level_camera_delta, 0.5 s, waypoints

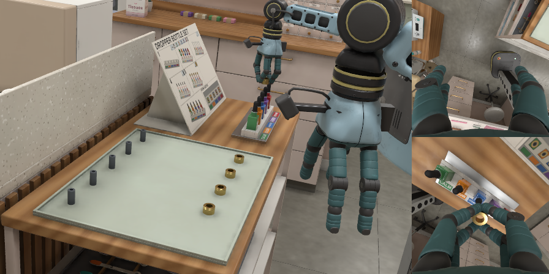R 238 438 1626, 0 100 -2, -33 2 95, 0, tips 18 -3 129, 19 9 130, -19 3 128, -19 -9 130. L 192 297 583, 0 100 0, -6 0 100, 112, tips 19 66 131, 19 -66 131, -19 -66 131, -19 66 131. Base. Camera 1459, 4 38 93, 99 -10 0

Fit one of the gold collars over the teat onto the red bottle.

R531517608502500499500t498505497i500494498m500491496r500506498 L500500500 B500500500
